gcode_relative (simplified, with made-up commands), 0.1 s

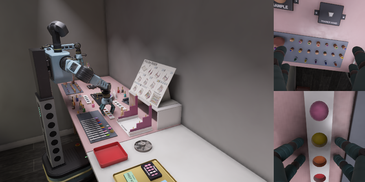R 282 -361 774, 0 0 -100, -99 12 0, 53, tips 18 -35 131, 19 35 131, -19 35 131, -19 -35 131. L 356 422 1016, 0 0 -100, 0 -100 0, 112, tips 19 66 131, 19 -66 131, -19 -66 131, -19 66 131. Base. Camera -332 -1659 1458, 54 77 -33, 82 -58 -1

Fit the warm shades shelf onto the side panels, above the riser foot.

T1 G91 G1 X0.0 Y0.0 Z0.0 A0.0 B0.0 C0.0 S29.7
T1 M100 (thumb) 0.0 7.0 0.0
T1 M100 (index) 0.0 -6.7 -0.1
T1 M100 (middle) 0.0 -4.7 0.5
T1 M100 (ring) 0.0 6.0 0.0
